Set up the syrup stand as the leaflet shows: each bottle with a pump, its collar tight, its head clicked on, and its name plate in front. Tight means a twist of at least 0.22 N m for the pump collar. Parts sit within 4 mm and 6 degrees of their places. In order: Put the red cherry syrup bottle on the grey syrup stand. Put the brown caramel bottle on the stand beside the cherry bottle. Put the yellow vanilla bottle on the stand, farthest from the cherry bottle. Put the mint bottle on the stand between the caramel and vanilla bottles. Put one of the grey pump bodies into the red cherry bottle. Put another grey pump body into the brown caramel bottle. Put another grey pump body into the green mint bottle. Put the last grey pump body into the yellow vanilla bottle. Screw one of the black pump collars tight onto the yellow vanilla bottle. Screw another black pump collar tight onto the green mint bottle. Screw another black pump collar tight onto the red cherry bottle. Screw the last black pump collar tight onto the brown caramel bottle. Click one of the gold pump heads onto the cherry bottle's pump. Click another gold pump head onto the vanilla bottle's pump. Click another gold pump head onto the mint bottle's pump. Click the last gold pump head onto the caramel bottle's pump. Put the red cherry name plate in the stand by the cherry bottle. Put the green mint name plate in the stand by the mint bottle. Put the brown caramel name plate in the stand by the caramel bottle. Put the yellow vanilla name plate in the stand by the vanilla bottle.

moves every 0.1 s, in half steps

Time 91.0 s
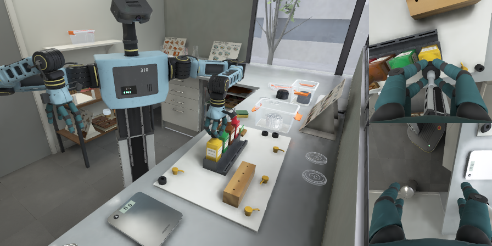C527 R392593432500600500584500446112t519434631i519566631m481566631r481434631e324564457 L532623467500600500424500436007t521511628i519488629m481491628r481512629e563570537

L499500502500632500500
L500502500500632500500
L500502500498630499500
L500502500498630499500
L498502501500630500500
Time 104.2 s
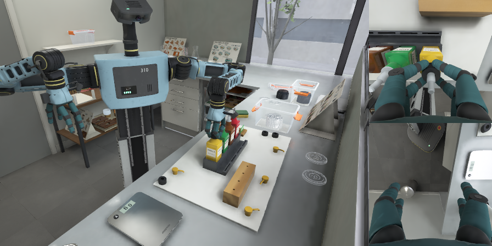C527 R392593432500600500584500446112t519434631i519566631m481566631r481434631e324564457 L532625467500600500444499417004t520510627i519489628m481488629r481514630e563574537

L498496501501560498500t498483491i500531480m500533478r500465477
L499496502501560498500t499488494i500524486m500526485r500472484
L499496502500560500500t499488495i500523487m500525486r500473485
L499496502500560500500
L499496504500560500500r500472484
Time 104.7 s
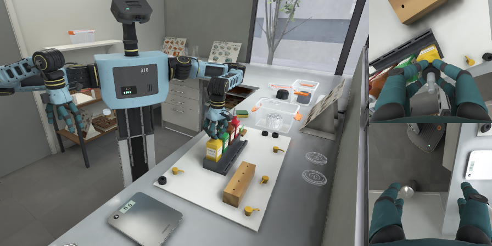C527 R392593432500600500584500446112t519434631i519566631m481566631r481434631e324564457 L532625466500600500415500447005t520511628i519489628m481487629r481515630e563574537

L497496503498560499500
L497496503498560499500t498486493i500525485m500527484r500470483
L497496503500560500500t498484491i500529481m500531480r500467479
L497496503500558500500t498481489i500532477m500534476r500463475
L498498501500498500500t498480488i500534475m500535475r500462473
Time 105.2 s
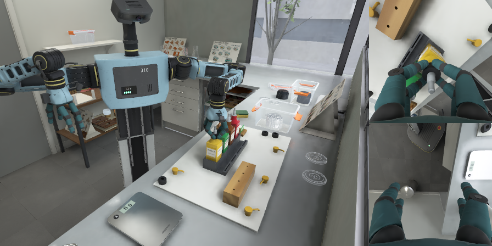C527 R392593432500600500584500446112t519434631i519566631m481566631r481434631e324564457 L532625467500600500400500492004t521509627i519489629m481489629r481515630e563574537

hold
L497498503i500534476
hold
hold
L499498502500510500500t498482490i500532478m500532477r500464475
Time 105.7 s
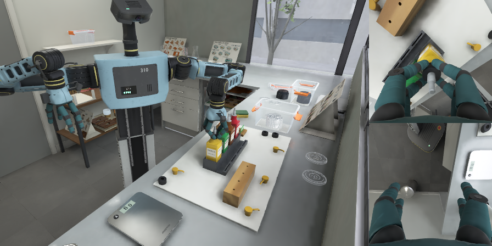C527 R392593432500600500584500446112t519434631i519566631m481566631r481434631e324564457 L532625467500600500402500481004t521509627i519489628m481489629r481515630e563575537

L499498502500520500500t498487493i500525485m500526484r500470482
L499496502500526500500t498489495i500523487m500523487r500473485
L499496502500526500500m500523486
L497498503500518500500t497486493i500527483m500527483r500468481
L497498503t497483490i500531479m500530479r500465477
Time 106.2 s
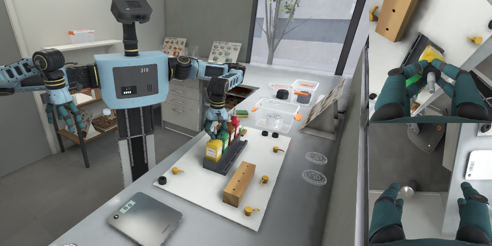C527 R392593432500600500584500446112t519434631i519566631m481566631r481434631e324564457 L532625466500600500400500496004t521509628i519488629m481490629r481515630e563575537

Lt497481488i500534475m500533475r500462473
hold
Lt497482489i500534476m500532476
L497496503t498483490i500533477m500532477r500463474
L497494503t498489494i500524486m500523486r500471484
L497492503t498503501i500505498m500503498r500491496
Lt498514503i500489502m500487502r500507501
Lt498516504i500487503m500485503r500510502
Lt497517504i500486503m500484503r500510502
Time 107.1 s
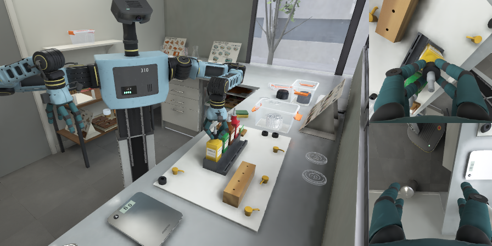C527 R392593432500600500584500446112t519434631i519566631m481566631r481434631e324564457 L532624467500600500400500497021t520519630i519482630m481483630r481519630e563574537

L499496502t497509502m500491502r500507501
Lt499501500m500497500r500502500
Li500501500m500501500
Lt500497499i500502499
Li500503499
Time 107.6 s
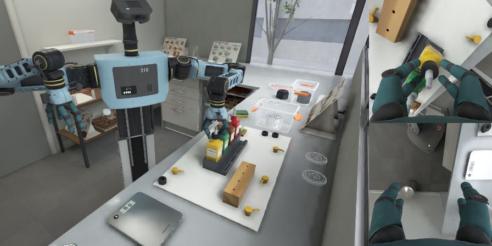C527 R392593432500600500584500446112t519434631i519566631m481566631r481434631e324564457 L532624466500600500400500498033t518524631i519475631m481476631r481525631e563575537

Lt500499500r500499500
hold
Le502486501
Le502476499
Le504468501
Le504468501
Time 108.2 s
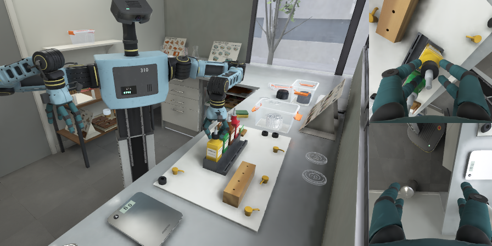C527 R392593432500600500584500446112t519434631i519566631m481566631r481434631e324564457 L532624467500600500400500498032t519524631i519476631m481476631r481524631e563571537

Le502470501
Re499496502 Le500470500
Re500500500 Le500470500
Le498470499
hold
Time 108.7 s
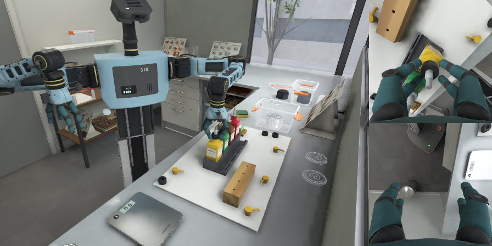C527 R392593432500600500584500446112t519434631i519566631m481566631r481434631e324564457 L532624467500600500400500498032t519524631i519476631m481476631r481524631e563564537

Le500486500
hold
hold
hold
L499496502
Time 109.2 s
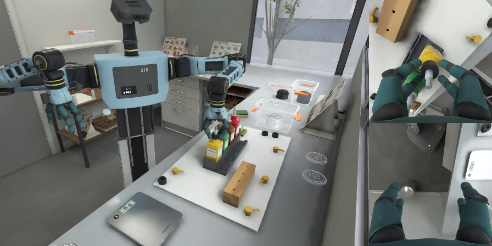C527 R392593432500600500584500446112t519434631i519566631m481566631r481434631e324564457 L532624467500600500400500498032t519524631i519476631m481476631r481524631e563563536

L499478502
L499456502
L499436504
L496424501500494500500t500505500i500495500m500495500r500505500
L481418495500478500500
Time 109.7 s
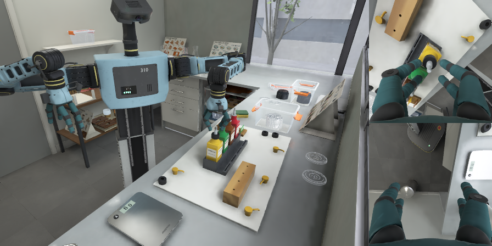C527 R392593432500600500584500446112t519434631i519566631m481566631r481434631e324564457 L532612466500600499400500495036t519526631i519474631m481474631r481526631e563561537

L459424482500462500500e495460457
L429468466500452500500
L405520453502450501500
L390562447502454501500
L386580445499456502500
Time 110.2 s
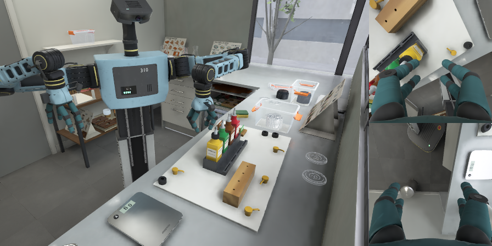C527 R392593432500600500584500446112t519434631i519566631m481566631r481434631e324564457 L514612457501600501408501461042t519529631i519471631m481471631r481529631e561554520

L386586447498458501500
L388586448497460503500e449510378
L388588448497460503500
L390588448497460503500
L392590449498458501500
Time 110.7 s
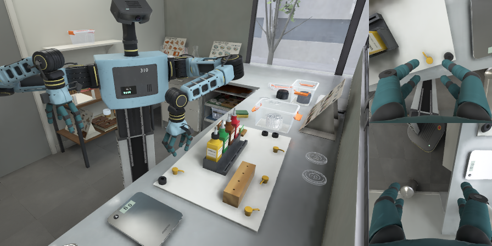C527 R392593432500600500584500446112t519434631i519566631m481566631r481434631e324564457 L489631445501600501425501434042t519529631i519471631m481471631r481529631e549557492

L398594451498458501500
L419598463496462501500
L446600477495466503500
L474586491495476503500
L492570500
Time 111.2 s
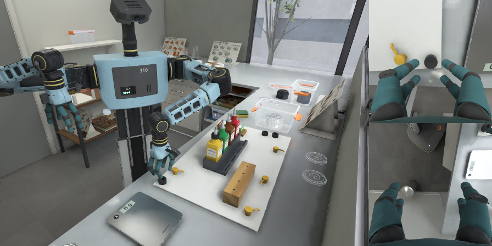C527 R391593432500600500584500446112t519434631i519566631m481566631r481434631e324564457 L475652437501600501444501417042t519529631i519471631m481471631r481529631e535568477

L499542502498494501500
hold
hold
hold
L501500504
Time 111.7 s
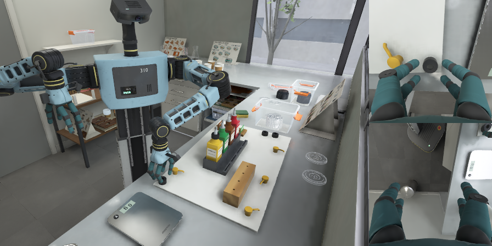C527 R391593432500600500584500446112t519434631i519566631m481566631r481434631e324564457 L475656437500600500445500416042t519529631i519471631m481471631r481529631e534571477

L501502504t500495500i500505500m500505500r500495500
L501512502
L501524502500502500500t500495500m500505500r500495500
L501530502i500504499m500504499r500496499
L501530502t500491497i500514496m500515495r500485495
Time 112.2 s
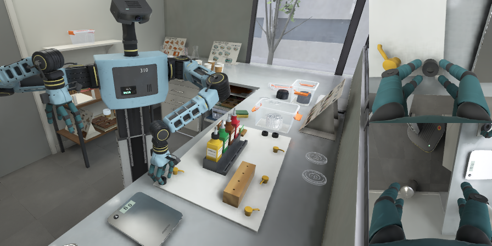C527 R391593432500600500584500446112t519434631i519566631m481566631r481434631e324564457 L475659437500600500445500417032t519524631i519476631m481476631r481524631e533573476

L501520502t500497499i500505499m500505499r500495499
Lt500492498i500511497m500512497r500488497
Lt500504501i500494502m500494502r500507502
Lt500498502i500495502m500501502r500505502
Lt500498500i500504500m500505499r500495499
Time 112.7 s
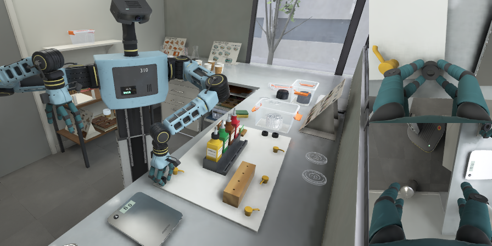C527 R391593432500600500584500446112t519434631i519566631m481566631r481434631e324564457 L475662437500600500445500417023t519519631i519480630m481482631r481520630e533575476

Lt500484494i500525490m500524489r500475489
Lt500474486i500540476m500538476r500460476
Lt500473485i500538474m500537474r500462474
Lt499476486i500536475m500535475r500464475
Lt499477488m500534476
